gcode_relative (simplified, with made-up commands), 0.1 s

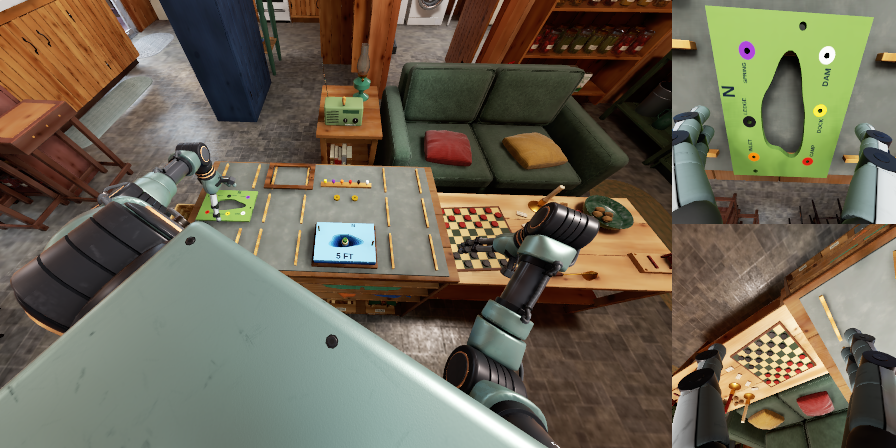R 544 -195 176, 16 0 -99, 0 100 0, 126, tips 0 -75 146, 12 74 147, -12 74 147. L 341 699 49, 0 0 -100, -87 -50 0, 126, tips 0 86 138, 12 -85 140, -12 -85 140. Base. Head 32 58. Camera 111 39 757, 45 28 -85, 53 -85 0

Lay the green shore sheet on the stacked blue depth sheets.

G4 P0
